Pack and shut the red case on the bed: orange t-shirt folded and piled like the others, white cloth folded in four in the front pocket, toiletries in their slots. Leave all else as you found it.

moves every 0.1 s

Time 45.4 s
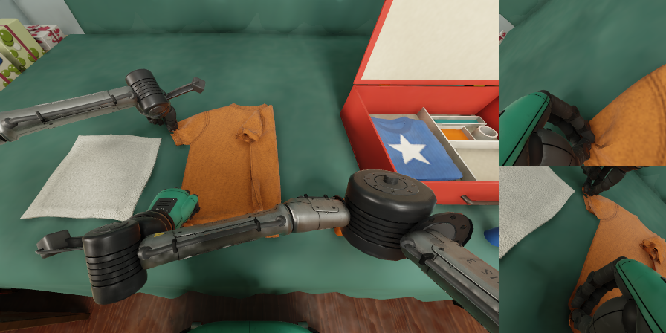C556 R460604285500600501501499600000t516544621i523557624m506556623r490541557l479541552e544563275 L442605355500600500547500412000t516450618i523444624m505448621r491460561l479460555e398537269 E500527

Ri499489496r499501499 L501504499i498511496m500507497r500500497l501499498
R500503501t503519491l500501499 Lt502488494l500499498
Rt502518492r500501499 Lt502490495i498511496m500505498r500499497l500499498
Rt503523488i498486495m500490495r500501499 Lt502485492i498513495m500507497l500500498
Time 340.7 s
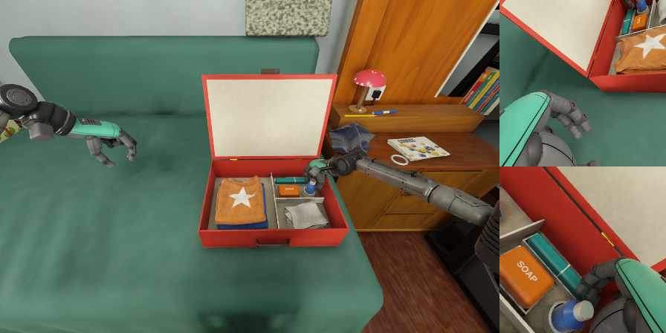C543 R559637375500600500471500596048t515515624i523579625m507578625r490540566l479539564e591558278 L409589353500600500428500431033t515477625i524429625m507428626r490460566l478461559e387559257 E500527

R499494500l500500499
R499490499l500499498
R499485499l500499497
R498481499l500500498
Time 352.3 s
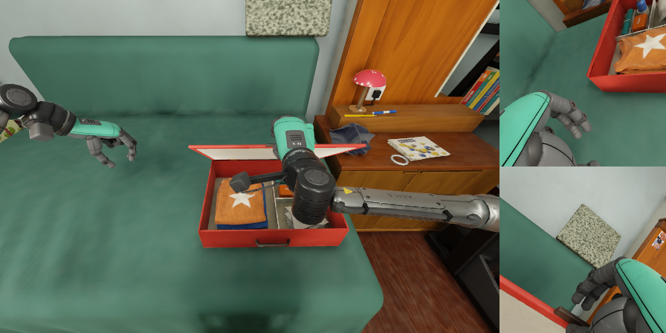C543 R516568344499568573499427568023t515526625i524564626m507564625r490540566l479539559e601548274 L409589353500600500428500431033t515477625i524429625m507428626r490460566l478461559e387559257 E500527

R500516482503500500500t500501500e502508496
R500517482t500503500
R500518483502500500500
R500518484502500500500t500504499
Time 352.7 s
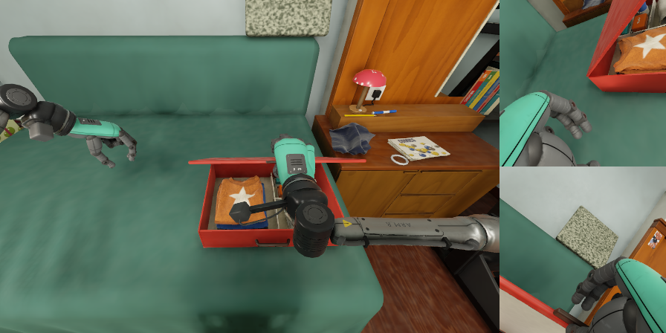C543 R516574337499565576499424565022t515527625i524564626m507564625r490540566l479539560e602552272 L409589353500600500428500431033t515477625i524429625m507428626r490460566l478461559e387559257 E500527

R500519484502500500500t500504499
R501519485502500500500
R500519486502500500500t500503499e498509497
R500520487502500500500t500503499e498508498
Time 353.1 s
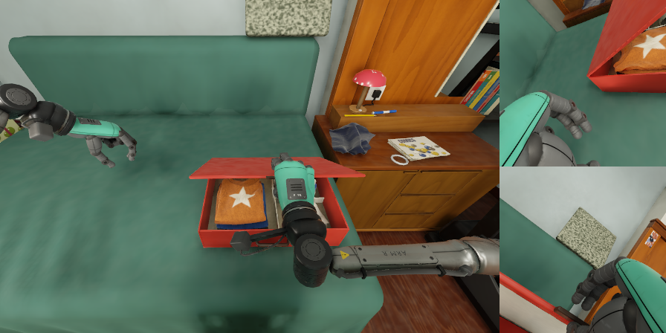C543 R516583331499563578499422563020t515529625i524564626m507564625r490540566l479539560e601557270 L409588353500600500428500431033t515477625i524429625m507428626r490460566l478461559e387559257 E500527

R500520487502500500500
R500520487503500500500
R500520488
R500520489502500500500
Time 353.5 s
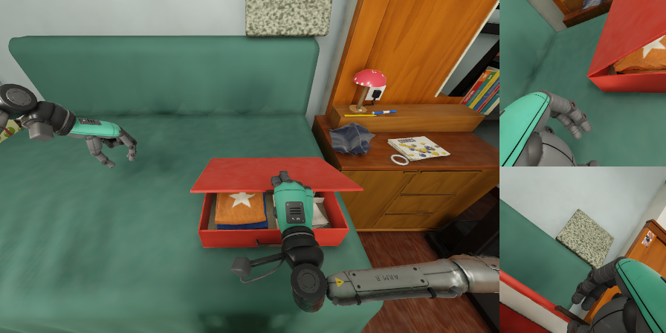C543 R516591326498560580499420560019t515530624i524564626m507564625r490540566l479539560e600562268 L409589353500600500428500431033t515477625i524429625m507428626r490460566l478461559e387559257 E500527

R500519491502500500500
R500520492502500500500e495508499
R500519493502500500500e495507500
R500519493502500500500e495508499
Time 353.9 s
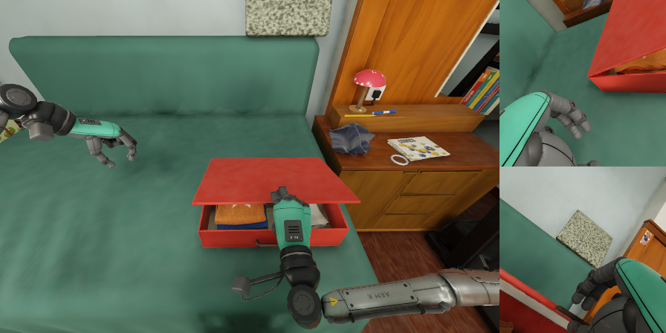C543 R516599323498558582499418558019t515530624i524564626m507564625r490540566l479539560e599566267 L409589353500600500428500431033t515477625i524429625m507428626r490460566l478461559e387559257 E500527

R501519494502500500500
R501517495t500501500
R500517495501500500500
R500516495502500500500
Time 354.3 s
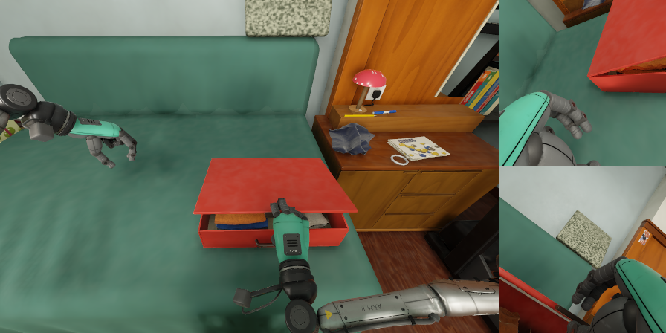C543 R516607320498556583499417556019t515530624i524564626m507564625r490540566l479539560e597570266 L409589353500600500428500431033t515477625i524429625m507428626r490460566l478461559e387559257 E500527

R500516496
R500515497501500500500t500502500
R500514497501500500500e494506501
R500512497501500500500e494505501
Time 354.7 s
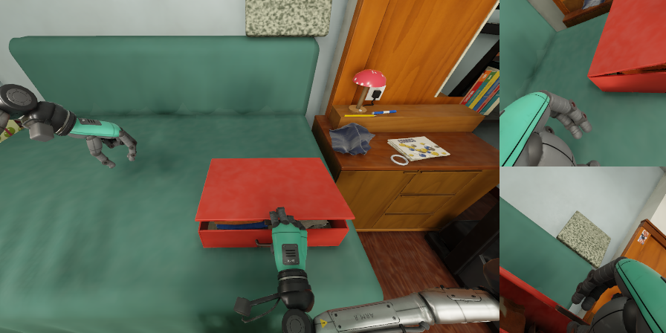C543 R516614319498554584499416554020t515529625i524564626m507564625r490540566l479539560e595573265 L409589353500600500428500431033t515477625i524429625m507428626r490460566l478461559e387559257 E500527

R500507498e496503500
R500502499
hold
hold
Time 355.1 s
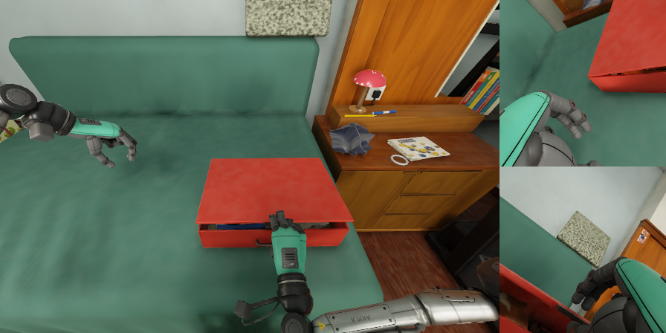C543 R516616319498553584499415553019t515530625i524564626m507564625r490540566l479539560e594574266 L409589353500600500428500431033t515477625i524429625m507428626r490460566l478461559e387559257 E500527

R500500500
R500502500
R500504500t500502499
R500505500
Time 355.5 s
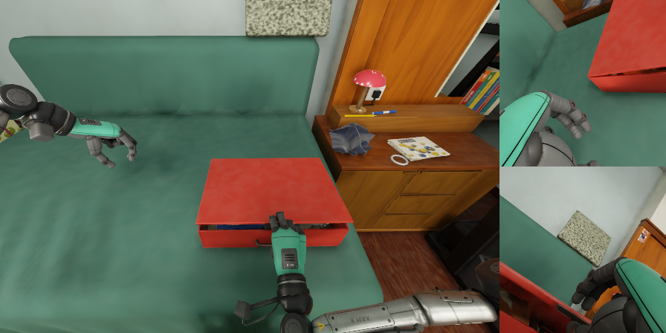C543 R516617319498554584499416554019t515530624i524564626m507564625r490540566l479539560e594574265 L409589353500600500428500431033t515477625i524429625m507428626r490460566l478461559e387559257 E500527

R500505500
R500505500
R500505500t500502500
R500506499
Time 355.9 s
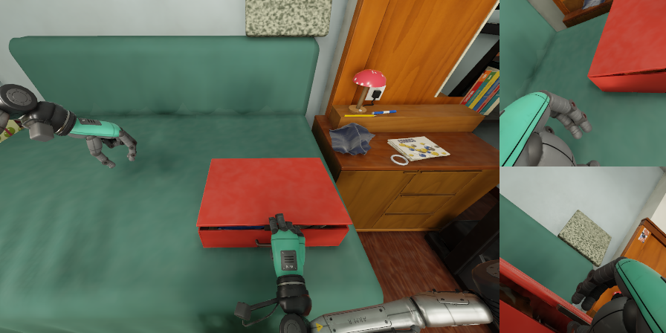C543 R516619319498553585499415553019t515530624i524564626m507564625r490540566l479539560e593575265 L409589353500600500428500431033t515477625i524429625m507428626r490460566l478461559e387559257 E500527

R500506499
R501506500
R501505500
R500505500
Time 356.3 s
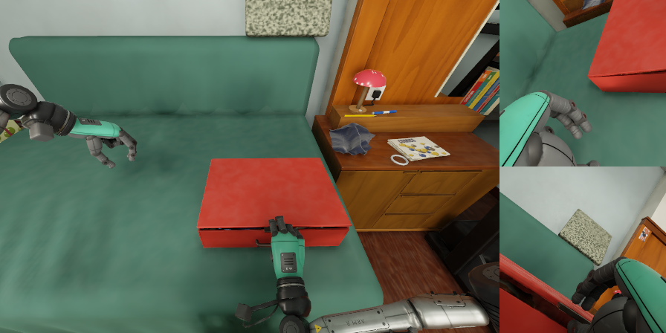C543 R516622319498553584499416553018t515531624i524564626m507564625r490540566l479539560e592576265 L409589353500600500428500431033t515477625i524429625m507428626r490460566l478461559e387559257 E500527

R500504500t500499500
R500504500
R500503499
R500503499
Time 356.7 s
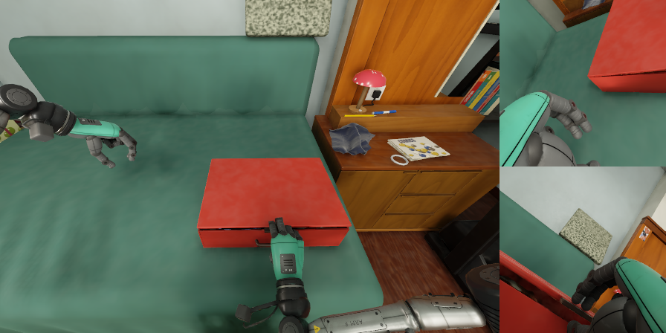C543 R516624318498553584499415553019t515530624i524564626m507564625r490540566l479539560e592577264 L409589353500600500428500431033t515477625i524429625m507428626r490460566l478461559e387559257 E500527

R500504500
R500504500
R500503500
R500503500
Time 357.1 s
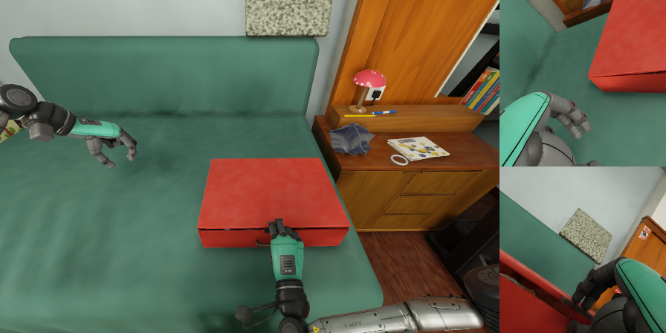C543 R516625319498553585499415553020t515530624i524565626m507565626r490540566l479539560e591578264 L409589353500600500428500431033t515477625i524429625m507428626r490460566l478461559e387559258 E500527

R500503500i500499499
R500504500m500498499
Ri500498499
R500504500
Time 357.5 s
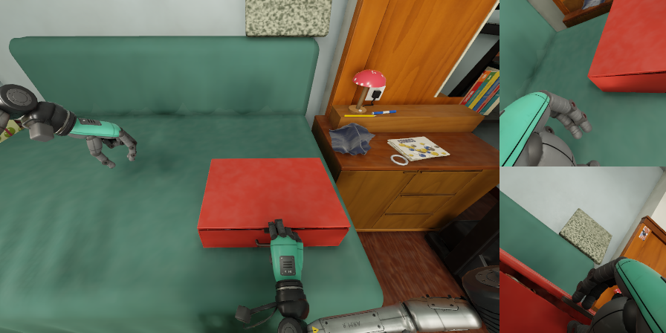C543 R516625319498553585499415553020t515530624i524565625m507566625r490540566l479539560e591578264 L409589353500600500428500431033t515477625i524429625m507428626r490460566l478461559e387559258 E500527

R500504500i499497500e497500503
R500505500m499496500
R500504501m499496499
R500504501i500496499m500496499
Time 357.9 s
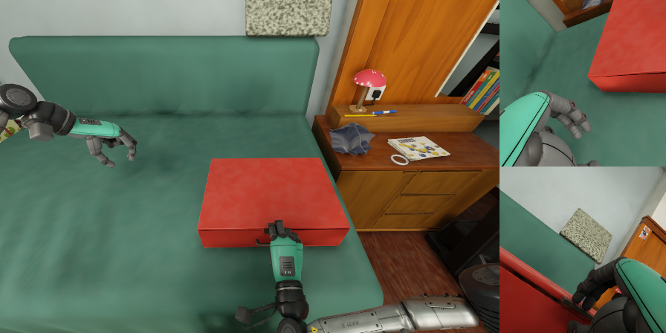C543 R516626319498553585499415553019t515530624i523564626m506565625r490540566l479539560e590578265 L409589353500600500428500431033t515477625i524429625m507428626r490460566l478461559e387559258 E500527

R501504500m500496499
R500504500
R500504500
R500504500
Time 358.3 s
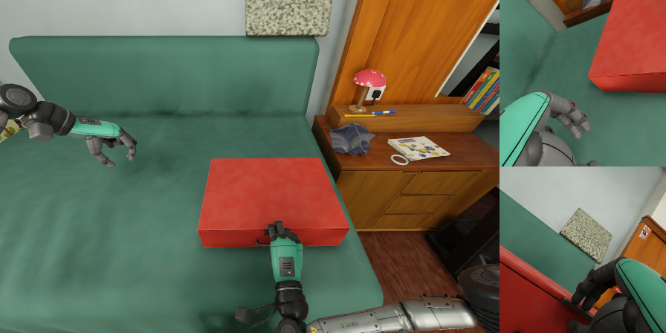C543 R516627319498553585499415553019t515530624i524564625m506564625r490540566l479539560e590578265 L409588353500600500428500431033t515477625i524429625m507428626r490460566l478461559e387559258 E500527

R500505500
R500500500500500500500m500496499
hold
hold
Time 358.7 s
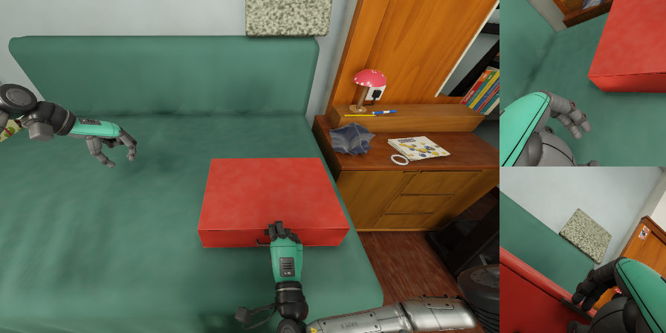C543 R516627318498552585499415552018t515530624i524563625m506564625r490540566l479539560e590578264 L409589353500600500428500431033t515477625i524429625m507428626r490460566l478461559e387559257 E500527

hold
hold
hold
R500499500499500499500 Lt500502500i500499500m500499500
R500498499 Lt500507500i500493500m500494500
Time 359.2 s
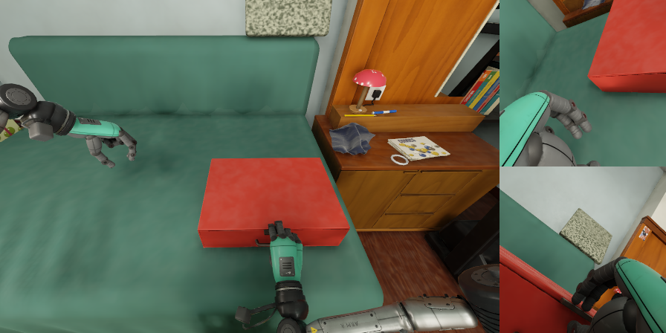C543 R516627318499553585499415553018t515530624i524563625m506563625r490540566l479539560e590578264 L409588353500600500428500431035t515478625i524428625m507428626r490460566l478461559e387559257 E500527

R500498496 Lt500513500i500488500m500488500
R500498492i500499500 Lt500516500i500484500m500484500
R500498488i500501500m501500499 Lt500518500i500483500m500483500
R501499486t500497500i500504500m500504500 Lt500518500i500483500m500483500
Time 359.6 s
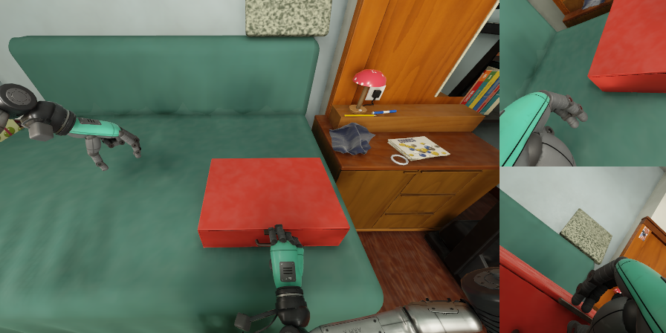C543 R516626315499553585499415553017t515530624i524562625m507561624r490540566l479539560e591579263 L409588353500600500428500431075t514498625i524408626m507408626r490460566l478461559e387559257 E500527

R502499484t500492500i500510501m500511501 Lt501517498i500486499m500483499
R504498482t500487500i500514500m500515501
R507495482499500500500t500484500i500517500m500517500e512502487 Li500495499
R511493484498499500500t500482500i500517500m500517500e517498486 Li500496499
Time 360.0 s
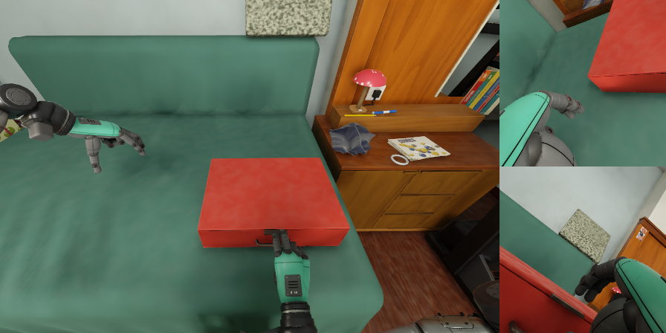C543 R518625308499554584499416554044t515518624i524577625m506577625r490540566l479539560e593579260 L409588353500600500428500431096t515511623i524396625m507394625r490460566l478461559e387559257 E500527

R516490486497499500500t500482500i500517500m500518500 Lt500501500i500498500
R521488487496499501500t500482500i500514500m500518500
R526487488496498500500t500484499i500516499m500517500
R530486490495498500500t500488498i500512499m500512500
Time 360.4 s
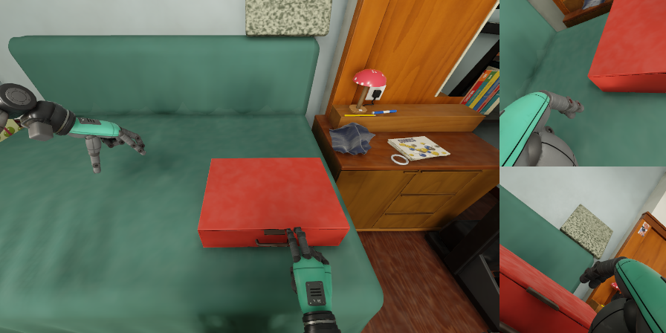C543 R528620302497559581497419559095t515492624i524601625m506602625r490540566l479539560e604574254 L409588353500600500428500431096t515512623i524394624m507394625r490460566l478461559e387559257 E500527

R532485491495499500500
R533486493495499500500i500502500e530467480
R533487494495499500500i500501500e528466478
R531488496495499500500
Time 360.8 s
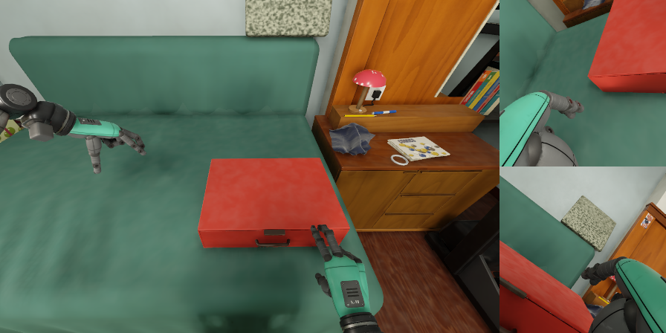C543 R540615299496565576496424564096t515488623i524605624m507606625r490540566l479539560e617560246 L409588353500600500428500431096t515512623i524394624m507394625r490460566l478461559e387559257 E500527

R527491496495499500500
R523492497496498500500
R518494498497498500500
R513496499498499500500
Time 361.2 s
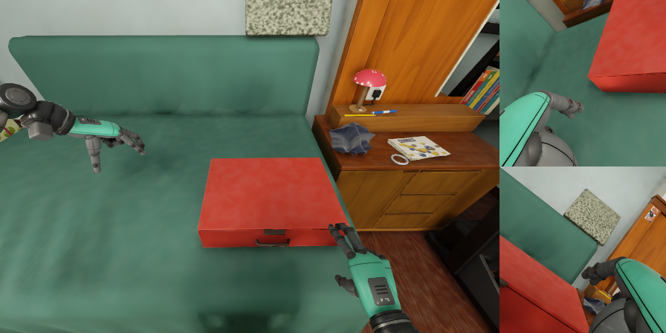C543 R550612298494570572495428569096t515488623i524606624m507606625r490540566l479539560e624549235 L409588353500600500428500431096t515512623i524394624m507394625r490460566l478461559e387559257 E500527

R507498499
hold
hold
hold
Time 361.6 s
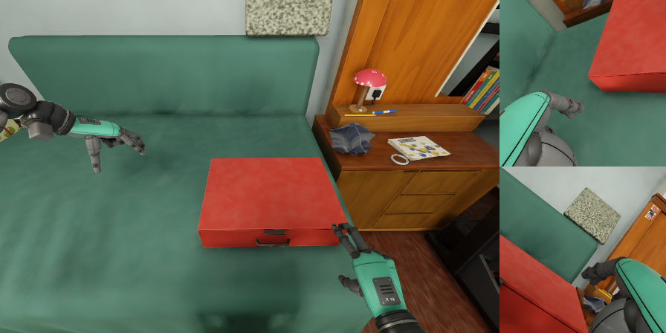C543 R551611297494570571495428570096t515488623i524606624m507606625r490540566l479539560e625547232 L409588353500600500428500431096t515512623i524394624m507394625r490460566l478461559e387559257 E500527

hold
hold
hold
hold
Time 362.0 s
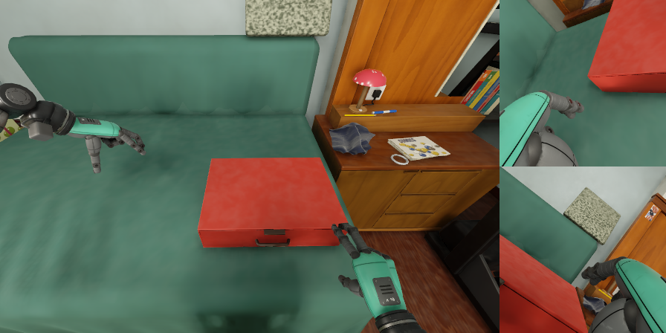C543 R551611297494570571495428570096t515488623i524606624m507606625r490540566l479539560e625548232 L409588353500600500428500431096t515512623i524394624m507394625r490460566l478461559e387559257 E500527

hold
hold
hold
hold
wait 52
done
